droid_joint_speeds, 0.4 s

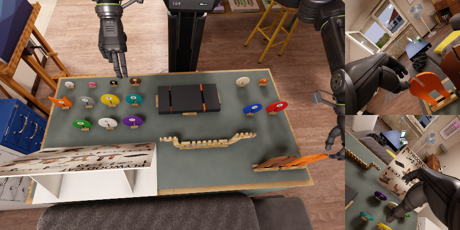R joints 118 53 -97 104 83 -75 48, 553 -210 304, 0 0 -100, 100 9 0, 81, tips 13 -11 103, 20 89 104, 5 90 105, -8 33 55, -18 33 50. L joints 100 40 -114 45 95 -29 16, 764 399 190, 31 2 -95, -95 -9 -31, 15, tips 12 -26 104, 20 -53 105, 5 -53 105, -9 -34 55, -18 -33 50. Torso joints 714. Base. Camera 931 -64 710, -46 0 -89, -3 100 1

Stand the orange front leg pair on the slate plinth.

[0.00, 0.00, 0.00, 0.00, 0.00, 0.00, 0.00, 0.00, 0.000, 0.000, 0.000, 0.000, 0.000, 0.000, 0.000, 0.000, 0.000, 0.000, 0.000, 0.000, 0.000, 0.000, 0.000, -0.12, -0.02, 0.00, -0.03, -0.06, 0.11, 0.04, 0.83, 0.000, -0.004, 0.000, 0.000, 0.003, -0.001, 0.000, 0.004, 0.000, 0.000, 0.000, 0.000, 0.000, 0.000, 0.000, 0.000, 0.000, 0.000, 0.000]
